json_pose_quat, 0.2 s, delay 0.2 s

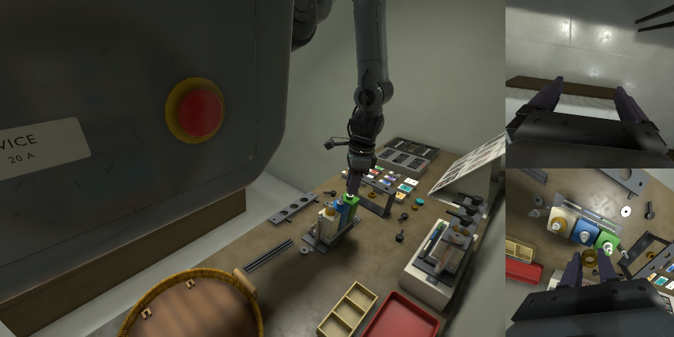R 38 -611 986, 0 -1 -100, 61 -80 0, 30. L 505 -1 1054, 0 0 -100, 0 100 0, 94. Base. Camera -247 21 1423, 67 -54 -51, -64 -77 -1
{"right": {"position": [0.038, -0.611, 0.986], "rotation": [0.002, 0.948, 0.319, -0.002], "gripper": 0.030}, "left": {"position": [0.505, -0.001, 1.054], "rotation": [0.000, 0.000, 1.000, 0.000], "gripper": 0.094}, "base": [0.000, 0.000, 0.000]}

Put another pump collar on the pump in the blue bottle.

{"right": {"position": [0.053, -0.592, 0.976], "rotation": [0.000, 0.875, 0.484, 0.001], "gripper": 0.000}}
